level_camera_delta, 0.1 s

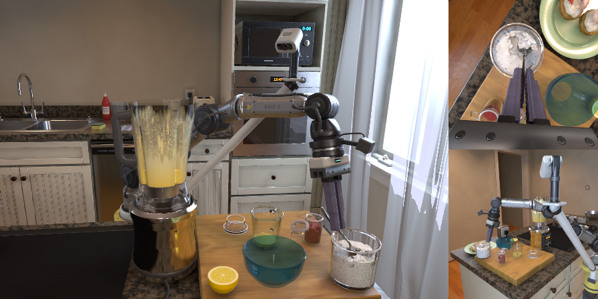R 234 314 614, 14 95 -27, -81 -5 -58, 6. Camera 464, 0 25 97, 100 -1 0

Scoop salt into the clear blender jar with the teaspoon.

R499495502492499497494
